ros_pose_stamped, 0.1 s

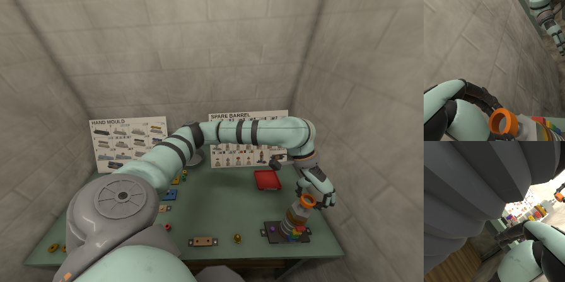R 155 -175 13, 24 27 -93, 51 78 36, 81, tips 13 -10 103, 18 89 104, 3 90 105. L 418 36 242, 0 0 -100, -1 100 0, 31, tips 13 -17 104, 20 -60 105, 5 -61 105. Base. Head 45 36. Camera 91 62 638, 53 57 -63, 70 -71 -5
right_pose: {position: {x: 0.1549, y: -0.1753, z: 0.0125}, orientation: {x: 0.285, y: 0.941, z: 0.168, w: 0.077}}
right_gripper: {position: 0.0806}
right_thumb: {thumb_x: 0.0127, thumb_y: -0.0104, thumb_z: 0.1033}
right_index: {index_x: 0.0178, index_y: 0.0890, index_z: 0.1043}
right_middle: {middle_x: 0.0034, middle_y: 0.0896, middle_z: 0.1053}
left_pose: {position: {x: 0.4183, y: 0.0356, z: 0.2422}, orientation: {x: 0.004, y: -1.000, z: 0.002, w: 0.002}}
left_gripper: {position: 0.0314}
left_thumb: {thumb_x: 0.0131, thumb_y: -0.0168, thumb_z: 0.1042}
left_index: {index_x: 0.0199, index_y: -0.0604, index_z: 0.1053}
left_middle: {middle_x: 0.0054, middle_y: -0.0613, middle_z: 0.1051}
base: {forward: 0.0000, left: 0.0000, turn_left: 0.000}
head: {pan: 0.784, tilt: 0.628}

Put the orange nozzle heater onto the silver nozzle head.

right_thumb: {thumb_x: 0.0126, thumb_y: -0.0103, thumb_z: 0.1033}
left_pose: {position: {x: 0.4177, y: 0.0353, z: 0.2390}, orientation: {x: 0.004, y: -1.000, z: 0.002, w: 0.002}}
left_gripper: {position: 0.0165}
left_thumb: {thumb_x: 0.0137, thumb_y: -0.0269, thumb_z: 0.1026}
left_index: {index_x: 0.0192, index_y: -0.0544, index_z: 0.1043}
left_middle: {middle_x: 0.0053, middle_y: -0.0566, middle_z: 0.1040}
head: {pan: 0.782, tilt: 0.628}
